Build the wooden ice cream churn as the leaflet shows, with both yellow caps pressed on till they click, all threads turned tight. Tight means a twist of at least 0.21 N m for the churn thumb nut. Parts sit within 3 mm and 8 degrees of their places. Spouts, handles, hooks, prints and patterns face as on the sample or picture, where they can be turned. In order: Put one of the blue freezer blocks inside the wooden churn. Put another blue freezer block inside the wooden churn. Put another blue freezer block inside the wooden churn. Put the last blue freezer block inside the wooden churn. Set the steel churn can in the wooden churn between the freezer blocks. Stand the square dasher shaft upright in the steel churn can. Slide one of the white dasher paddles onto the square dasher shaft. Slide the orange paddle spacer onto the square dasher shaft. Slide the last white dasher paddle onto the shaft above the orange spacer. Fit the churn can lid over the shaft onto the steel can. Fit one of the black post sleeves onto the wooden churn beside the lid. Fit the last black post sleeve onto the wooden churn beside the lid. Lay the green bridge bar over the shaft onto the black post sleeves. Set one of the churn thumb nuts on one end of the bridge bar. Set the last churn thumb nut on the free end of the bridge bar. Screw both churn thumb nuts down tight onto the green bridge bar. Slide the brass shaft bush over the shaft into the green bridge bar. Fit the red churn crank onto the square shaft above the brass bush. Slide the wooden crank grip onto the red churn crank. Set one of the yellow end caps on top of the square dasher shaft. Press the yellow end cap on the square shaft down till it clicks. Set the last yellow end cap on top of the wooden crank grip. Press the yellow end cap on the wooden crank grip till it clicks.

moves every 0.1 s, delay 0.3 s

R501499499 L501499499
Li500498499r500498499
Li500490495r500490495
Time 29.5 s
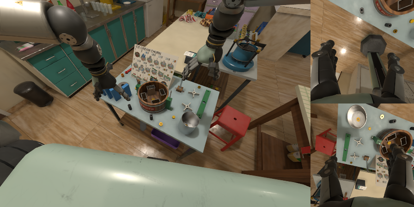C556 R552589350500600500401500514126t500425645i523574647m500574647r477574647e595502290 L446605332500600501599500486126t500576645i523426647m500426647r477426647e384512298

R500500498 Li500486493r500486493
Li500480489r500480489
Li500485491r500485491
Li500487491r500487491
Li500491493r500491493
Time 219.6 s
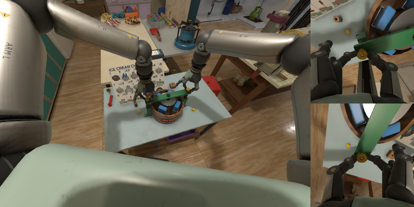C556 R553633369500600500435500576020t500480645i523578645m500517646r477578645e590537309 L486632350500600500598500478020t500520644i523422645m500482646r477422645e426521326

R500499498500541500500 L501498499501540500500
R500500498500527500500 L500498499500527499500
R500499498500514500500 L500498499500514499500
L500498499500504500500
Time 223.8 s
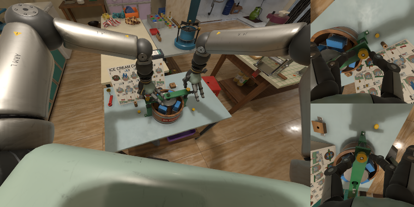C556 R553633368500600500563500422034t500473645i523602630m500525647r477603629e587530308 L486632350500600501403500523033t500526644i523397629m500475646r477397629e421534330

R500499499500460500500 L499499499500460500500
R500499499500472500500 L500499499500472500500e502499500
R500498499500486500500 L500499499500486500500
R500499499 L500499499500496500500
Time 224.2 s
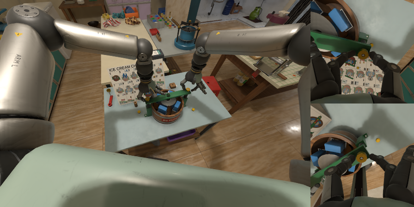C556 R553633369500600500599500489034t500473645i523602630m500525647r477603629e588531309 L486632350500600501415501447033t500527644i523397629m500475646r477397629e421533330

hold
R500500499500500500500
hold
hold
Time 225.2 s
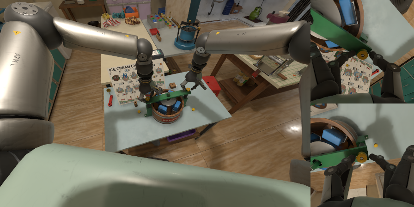C556 R553633369500600500599500516034t500473645i523602630m500525647r477603629e587529309 L486632350500600501432501427033t500527644i523397629m500475646r477397629e422532329

Rt500505500m500495500 Lt500496500m500504500
Rm500495500 Lm500504500
Rt500504500m500495500 Lt500496500m500504500
Rt500503499m500495498 Lt500496500m500504500
Rt500511496i500498501m500483493r500497502
Rt500519492i500495504m500472486r500494505 Lt500496499m500508498r500501501
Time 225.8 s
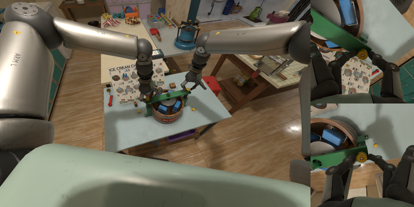C556 R553633369500600500599500516026t500477645i523602630m500521647r477603629e587529309 L486632350500600501432501427027t500524644i523397629m500479646r477397629e422532329

Rt500522491i500493506m500469484r500494505 Lt500486495i500503503m500523490r500504504
Rt500524490i500494504m500468483r500494505 Lt500476489i500506505m500536480r500506505
Ri500496503r500494505 Li500507506r500506505
R500498498501506500500t500523490i500497502r500493505 L500499498500506500500t500477490i500506505m500533482r500506505
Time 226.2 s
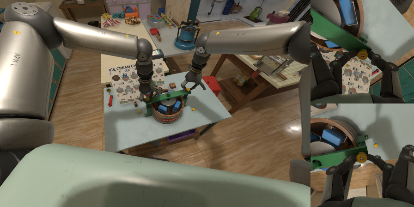C556 R553633369500600500599500516021t500478644i523596635m500517645r477599632e587529309 L486632350500600501432501427023t500522645i523397629m500481647r477398629e422532329

R500498498501517500500i500495503m500468484r500493505 L500499499500517500500t500478491i500506505m500532483r500506505
R500498498500531500500t500522491i500497502m500469485 L500499499500531500500i500507505m500532484r500507505
R500498498500544500500i500497502r500496503 L500499499500544500500t500479491
R500499498500551501500t500522490i500496502m500468483r500498501 L500499499500551500500e506490499
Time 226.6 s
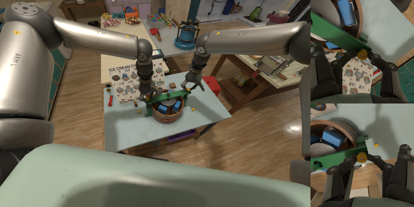C556 R553633369500600500600500508020t500479644i523591639m500517645r477591638e587529308 L486632350500600500426500432020t500520644i523404635m500483646r477404635e422532329

R500499498500553501500t500523490i500498501m500467482r500499500 L500499499501552499500i500504502m500531485r500504503
R500499498500553500500t500522490i500498501m500468483r500501499 L501499499501553499500t500479492i500504502m500530485r500505503
R500499498500553500500i500497501 L501499499500554500500t500480492i500504502r500503502e508489498
R500499498500552501500e499503501 L501499499500553500500i500505503r500501500
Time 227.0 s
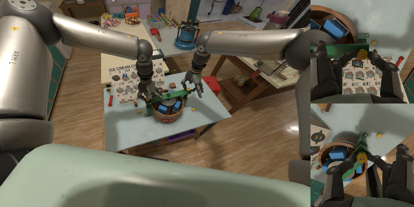C556 R553634369500600500583500445020t500479644i523585642m500517646r477586642e590534309 L486632350500600500400500493020t500521644i523410639m500483646r477411640e423530329

R500499498500553501500e497499501 L501499499501553500500i500505503m500529486r500501500
R500499498500554500500t500522491i500496502m500469484e496501502 L501498499501554499500
R500499498500553500500e496501502 L502499499500553499500i500502501r500503502
R500499498500552500500e497502501 L502499499500552500500r500504502e504500501
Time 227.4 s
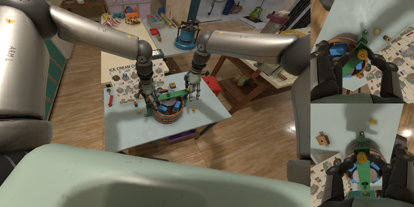C556 R553634369500600500518500402020t500479644i523582643m500517646r477584643e591538309 L486632349500600500426500567020t500521644i523416643m500483646r477415642e425525328

R500499498500554500500e497500501 L502498499500554500500
R500499498500553501500 L502499499500554499500e500505502
R500499498500553501500e498501501 L502499498501554499500
R500499498500554500500 L502499498501554499500t500481492i500501500m500528486r500502501e501503501
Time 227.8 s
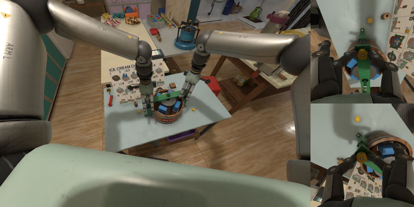C556 R553634369500600500441500419020t500479644i523579645m500517646r477584643e591538309 L486632349500600500497500600020t500521644i523419644m500483646r477418644e427521327

R500499498500553500500t500521491i500499500m500470485e496501502 L502499498500553500500e502504502
R500499498500553500500e497501502 L502499498500553500500e502503501
R500499498500553500500e496500502 L502499498500554500500t500481493i500502501e502502501
R500499498500554500500e498503501 L502499497500554499500
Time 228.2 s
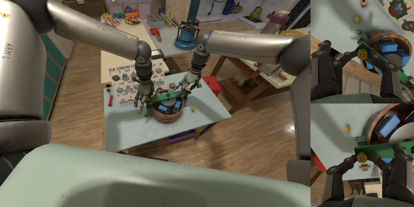C556 R553634369500600500401500487020t500479644i523579645m500517646r477584643e591538309 L485632350500600501570499571020t500521644i523420644m500483646r477420645e426521326

R501499498500554500500e497502501 L502499497500554499500e501504502
R501499498500554501500e498501501 L501499497500554500500
R500499498500554500500e497501501 L501499497500554500500t500482493m500528487e501503502
R501499498500553500500e498502501 L501499497500553500500t500483493m500527487
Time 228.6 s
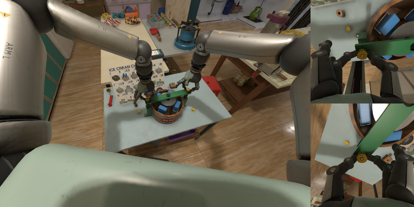C556 R553634369500600500422500562020t500479644i523578645m500517646r477584643e590538309 L486632350500600501600500498020t500520644i523422645m500482646r477421645e427521326

R500499498500553500500e498503501 L501499498500553499500
R500499498500546500500 L500499498500546499500m500526488
R500499498500535500500 L500499498500535500500
R500499498500521500500 L500499498500521500500t500484494
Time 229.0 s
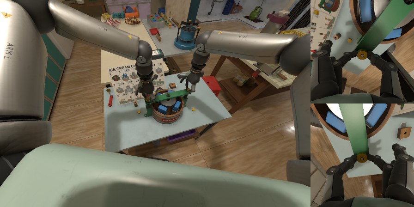C556 R553634369500600500491500600020t500480644i523578645m500518646r477584643e590538309 L486632350500600501568501426020t500520644i523422645m500482646r477421645e427521326

R500499498500509500500 L500499498500509500500m500525489
Rt500517493m500474488
Rt500511496i500499501m500483494r500504498 Lt500485494
Rt500508497m500488496
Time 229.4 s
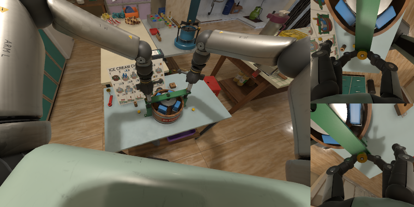C556 R553633369500600500535500594020t500480644i523578645m500518646r477584643e591540309 L486632350500600501529501404020t500520644i523422645m500482646r477421645e429518325

Rt500504499i500499500m500493498r500502499 Lt500492497m500513495
R500499498500499500500t500501500i500500499m500499500r500498501 L500499499500499500500t500499500m500501500
R500499498500497500500t500499500i500501499m500499500 L500499499500497500500t500501500m500499500
R500499499500495500500m500499500e496497501 L499499499500495500500
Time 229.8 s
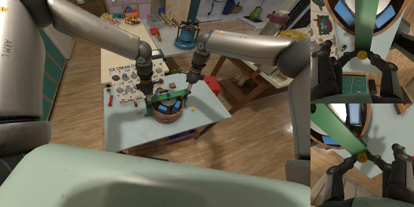C556 R553633369500600500536500593022t500479644i523577646m500519646r477587641e591540309 L486632350500600501528501404020t500520644i523422645m500482646r477421645e429518325

R500499499500489500500m500499499 L499499499500489500500t500501500
R499499499500480500500t500499500i500502499m500501499r500504498 L500499499500480500500t500501500m500500499
R499499499500469500500t500496500i500505498m500504499r500507496 L500499499500469500500t500505500m500496500
R500499499501457500500m500504500 L499499498500457500500m500496500
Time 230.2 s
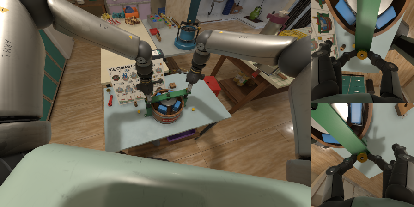C556 R553633369500600500530500595025t500478644i523578645m500520647r477581645e591540309 L486632350500600501534501406024t500522645i523422645m500480647r477421645e429518326

R500499499501450500500i500507497r500507495e494488500 L499499498500450500500t500503500i500498499r500498499
R500498499500449500500i500512493r500507495 L499499498500448500500i500487493m500498500r500488493
R499498499500448499500i500513491r500512491 L500500498500448500500i500485491r500483490
R499499498500447499500i500513491r500511492 L500500498500447500500t500501500i500486492r500483489
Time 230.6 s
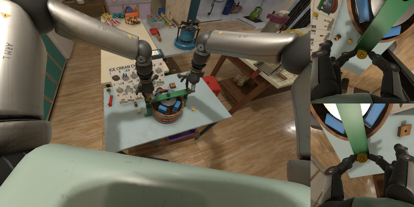C556 R553634369500600500477500597031t500475645i523582643m500523646r477587642e590537309 L486632350500600500578500437031t500525645i523422645m500477646r477421645e426521327

R500499498500447500500i500510493 L500500499500447500500i500488491r500489492
R500499499500448500500e495496501 L500499498500448500500i500490492r500494495e499509502
R500499498500447500500i500504497m500501500r500504496e498501501 L501499498499447501500i500493494r500496497
R500499498500447500500r500504496e500504501 L500499498499447501500r500496496
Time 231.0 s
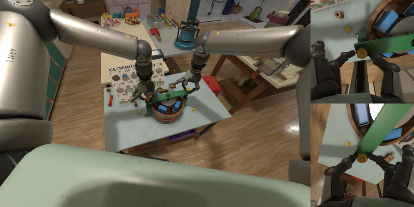C556 R553634369500600500414500552032t500474645i523597634m500524646r477595636e588532309 L486632350501600501599499511033t500526645i523406637m500475646r477404635e423527328

R501499499500448500500 L501499499500448500500i500498498
R500499499500448499500r500502498e498502501 L500499499500448500500
R499498498501447499500e499504501 L500500499500447501500e501507503
R500499498500448500500r500503497 L500500499500447501500r500499499e505500501
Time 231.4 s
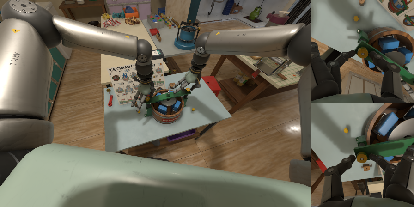C556 R553634369499600500403499475033t500474645i523602630m500525646r477597634e587531309 L486632349500600500561500579034t500527645i523399630m500475646r477400631e422531329

R501499499500448500500e498502501 L501499498500448500500
R501499498500447500500r500505496 L501498498500448500500e501500500
R501500498500447499500e499503502 L500499499500447501500e504497500
R500498499501447499500e499504502 L500499500500447501500
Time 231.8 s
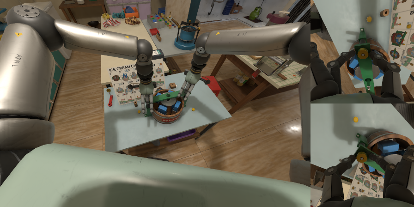C556 R553633368500600500450500413033t500474645i523602630m500525646r477595636e587530308 L486632350500600500486500599034t500527645i523398629m500475646r477398629e421534330

R500500499500448500500r500504496 L500500499500448500500e501499500
R500499499500447500500r500504497e497502501 L500500499500447500500e502498500
R500498499500448500500e499505502 L500498499500448500500
R501500499500447500500e499504502 L500499499500447500500e502502501
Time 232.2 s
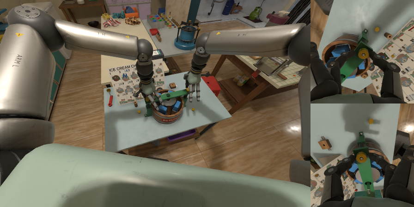C556 R553634368500600500528500404033t500474645i523602630m500525646r477599632e588530309 L486632350500600500419500559034t500527645i523398629m500475646r477398629e421534330

R500499499501448500500e498503502 L500499500500448500500e503500501
R500499499501447499500e497500501 L500499499500447500500
R500499499500454499500e497503502 L500499499500454500500e501502500
R500499499500467500500 L499499499500467500500e505496500
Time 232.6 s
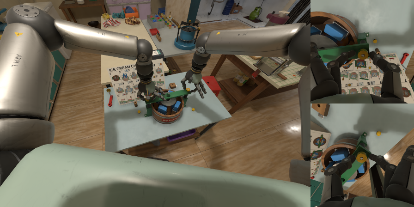C556 R553634369500600500588500453033t500474645i523602630m500525646r477602630e588530309 L486632350500600501401500483034t500527645i523398629m500475646r477398629e421534330

R500499499500480500500 L500499499500480500500
hold
R500499499500498500500 L500499499500498500500
L499499499
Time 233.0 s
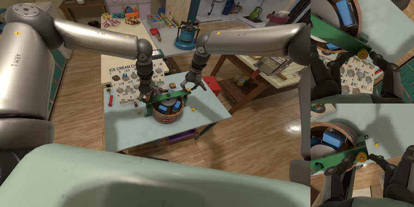C556 R553634369500600500599500512033t500474645i523602630m500525646r477602629e588530309 L486632350500600501428501430034t500527645i523398629m500475646r477398629e422533330

hold
Rt500503500m500498500 Lt500497500m500503500
Rt500504500m500496500 Lt500496500m500505500
Lt500496500
Rt500499500m500496500 Lt500496500m500505500
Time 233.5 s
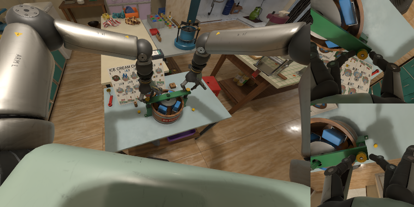C556 R553634369500600500599500516033t500474645i523602630m500525646r477602629e587530309 L486632350500600501432501427034t500527645i523398629m500475646r477398629e421533330

Rm500496500 Lt500496500m500504500
Rm500496500 Lt500497499m500506498
Rt500505499m500494498 Lt500489496i500503503m500517493r500503503
Rt500517495i500498502m500478491r500495504 Lt500482493i500505504m500527487r500506505
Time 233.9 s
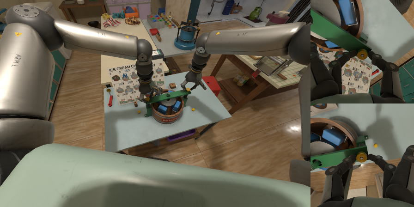C556 R553634369500600500599500516027t500476645i523602630m500521646r477602629e587530309 L486632350500600500431501427026t500523645i523398629m500480647r477398629e421533330

Rt500527489i500495504m500465481r500494505 Li500506505m500527487r500506505
Rt500528487i500492506m500463478r500494505 Lt500481493i500506505m500527488r500506505
R500499498500506500500t500528487i500493505m500463478r500494505 L500499499500506500500t500480492i500506505m500529486r500506505
R500499498500517500500t500527488i500493505m500464479r500494505 L500499499500518500500t500478491i500507505m500532484r500507505e504493499
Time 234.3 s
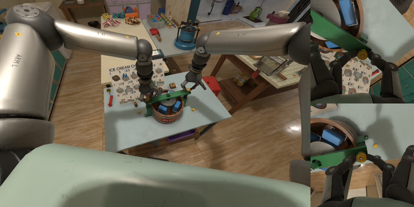C556 R553634369500600500599500516022t500477644i523601631m500517645r477600631e587530309 L486632350500600500431501427021t500521644i523401632m500483646r477401632e421534330

R500499498500531500500t500525489i500493504m500465480r500493505 L500499500501531500500t500478490i500507504m500532483r500507504
R500499498500544500500i500493504m500466481r500493504 L500498500501543500500i500507504m500531484r500507504
R500499498500552501500t500524490i500493504r500496503 L500498500500551500500t500479491i500507504m500530485r500507504
R500499498500553501500i500493504m500467482r500495503 L500499500500554500500i500507504m500529485r500507504e506488498
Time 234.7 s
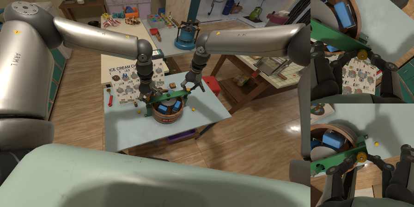C556 R553633369500600500600500498020t500479644i523592638m500516645r477594637e588531309 L486632350500600500419500441020t500521644i523408638m500483646r477409638e422532329

R499499498500553500500i500493504r500495503 L501498500501554499500t500480492i500507504m500529486r500507504
R499499498500553500500i500493503r500498501e499507502 L501498500501553499500i500507503m500528486r500506503
R500499499500553500500t500523490r500498501 L502498500500554499500
R500499499500552500500e497501501 L502498500500553499500r500503501e510489498
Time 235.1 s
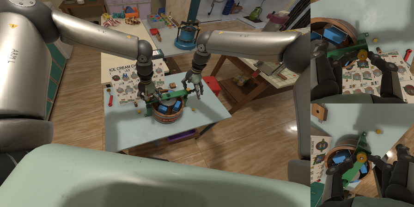C556 R553633369500600500570500429020t500479644i523583642m500516645r477587641e590536309 L486632349500600500401500513020t500521644i523417642m500483645r477417643e424528329

R500499499500554501500e497500501 L503498500501555499500
R500499499500553501500m500468483r500498501e497499501 L503498500501554499500e505497499
R500499499500553500500 L504498499500553500500
R500499499500553500500e497501502 L504498499500554499500e503500501
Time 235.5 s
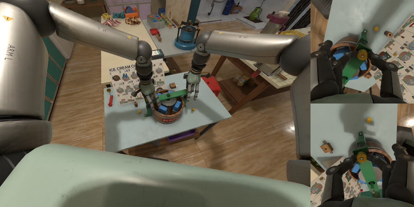C556 R553634369500600500497500400020t500479644i523577645m500516645r477584643e591538309 L486633349500600500441500580020t500521644i523423645m500483646r477422645e426523327

R501499498501554500500e497498501 L504498499500555499500e500503502
R501499498501553500500r500498501e497500501 L504498498500554499500e502501501
R501499499500553501500e497502502 L504498497500554499500e501502501
R501499499500554501500e497503502 L504498497500555499500m500527487e503500500
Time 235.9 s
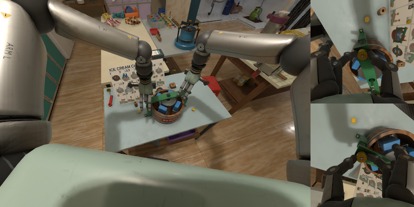C556 R553634368500600500425500433020t500479644i523577645m500516645r477583643e591538309 L485633350500600500517500598020t500521644i523423645m500483646r477423645e427521327

R501499498500553500500e497503502 L503499497500553499500e502502501
R501499498500553500500e497503502 L503498496500553499500e502502501
R501499498500554500500e496500502 L503499496500555500500e502502501
R501499498500554500500e497502502 L502499496500555500500e502503501
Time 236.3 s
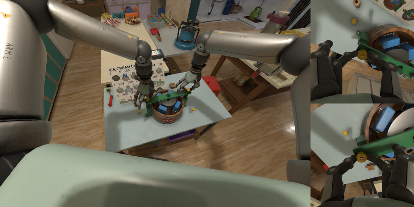C556 R553633369500600500400500507020t500479644i523577645m500516645r477581644e591538309 L485632350500600500583500556020t500521644i523423645m500483646r477423645e427521326

R501499498500554500500e497502502 L502498496500555500500e503500500
R501499498500553500500e498502501 L501499496500553499500t500482492m500527487e501502501
R501499498500554500500e497500501 L501499496500554499500e502501501
R501499497500553500500 L500498496500554500500t500482493m500527488
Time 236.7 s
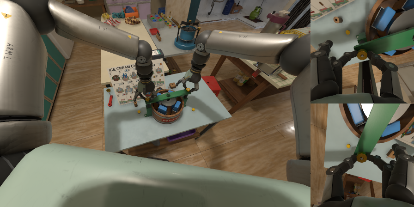C556 R553633369500600500437500578020t500479644i523577645m500516645r477581644e590538309 L486632350500600501598500479020t500520644i523423645m500483646r477423645e427521326

R500499497500546500500e499509502 L500498497500547500500t500483493
R500499497500535501500t500522491r500499500 L500499497500535500500
R500499498500521500500m500468484 L499498498500522500500
Rr500499500 L499498498
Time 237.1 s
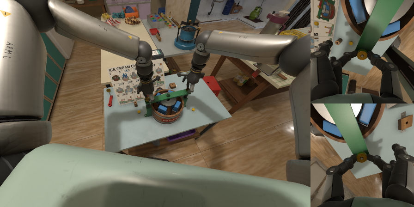C556 R553634369500600500511500599020t500479644i523577645m500517645r477581644e591539309 L486633350500600501553501415020t500520644i523423645m500482646r477423645e428520326

Rr500498501
R500499498500500500500 Lm500526488
hold
hold
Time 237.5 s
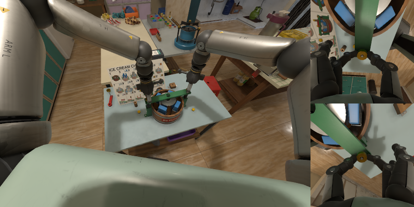C556 R553634369500600500536500593020t500479644i523577645m500517646r477579644e591541309 L486633350500600501528501404020t500520644i523423645m500482646r477423645e429518326

Rt500511496m500483493 Lt500492497m500514495
R500499498500499500500t500499500m500499500 Lt500501500m500501500
R500499498500497500500m500501500r500501500 L499499498500496500500m500499500
R500499498500493500500 L499499498500492500500
R499500498500484500500t500499500 L499499499499485500500t500501500
R499499499500475500500i500502499m500500499r500501499e493494502 L499499499499475500500i500498499m500500499r500498499
R499499499500463500500t500496500m500502500 L499499498500462500500t500504500m500497500
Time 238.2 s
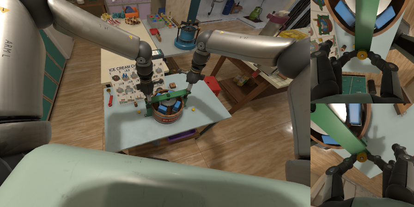C556 R553634369500600500535500594024t500477644i523577645m500519646r477578645e591541309 L486632350500600501531501405024t500522644i523423645m500480647r477423645e429518326

R498498499501452500500t500497500m500502500 L499499498500452500500m500497500
R499499499500448500500t500498500m500502500 L499499498500449500500t500502500
R500498499500448499500i500509496m500503500r500509495e491488501 L500500499500448501500t500501500i500491496m500498500r500491495e498510504
R500499499501448500500i500516492r500514492 L501500499500448501500t500501500i500484492r500484491
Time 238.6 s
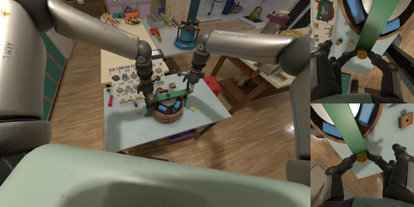C556 R553634369500600500497500600027t500476644i523578644m500521646r477579645e590538309 L486632350500600500564500423027t500523645i523422644m500479646r477422645e427521327

R500499499500447500500i500514492r500516490 L501499498500447500500i500486492r500484490
R500499498500447499500i500512492m500501501r500513491 L500499498500447500500i500488491r500486490
R499498499500448500500t500499501i500505496r500509493e495496501 L499499498500448500500i500492493r500491493e498510502
R500499498500448500500r500506495e498502501 L500499498500448500500i500490491
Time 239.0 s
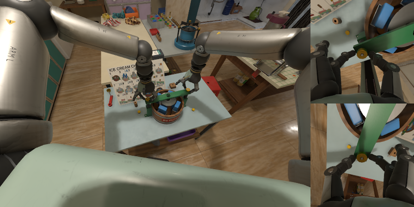C556 R553634369500600500427500568032t500474644i523587640m500523646r477587641e589533309 L486633350500600500600500491032t500525645i523413641m500476647r477414641e425526328

R501499498500448500500i500504497e499503501 L501499498500447501500t500501500r500496497
R501499498500448499500i500504497r500502498e497501501 L501499499500447501500i500493494
R500499499500447499500i500504496e498502501 L501500499500447500500i500494494
R500499499500446500500i500504496 L500500499500447500500i500496496e500504501
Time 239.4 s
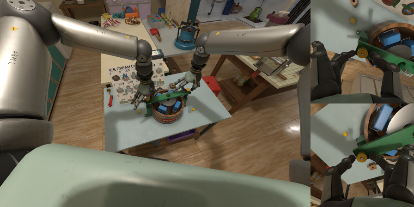C556 R553634369500600500400500495033t500473645i523597634m500525647r477600631e588531309 L486632349500600501576499565033t500526645i523404635m500475647r477400631e422530329

R500499499500447500500e498501501 L500499499500448500500e503498500
R500499498501447500500e499504502 L500499498500447500500i500498498
R501499498500448500500e498502501 L501499499500448500500e502503502
R501499499500448499500e497502502 L500499499500448500500i500498498e504498500
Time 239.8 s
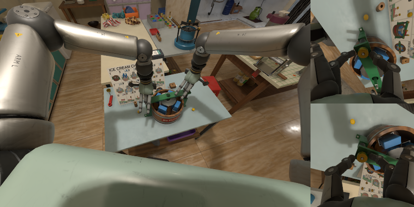C556 R553634369500600500434500425034t500473645i523599633m500525647r477602629e587530309 L486632349500600501506499600034t500527645i523400631m500475647r477397629e421533330

R500499499500448499500e498504502 L500499499500447500500
R500499498500448500500 L500499499499448500500e502502501
R500499499500447500500e499502501 L500499500499448500500e504499500
R500499499501448500500 L500499499500448501500i500497498
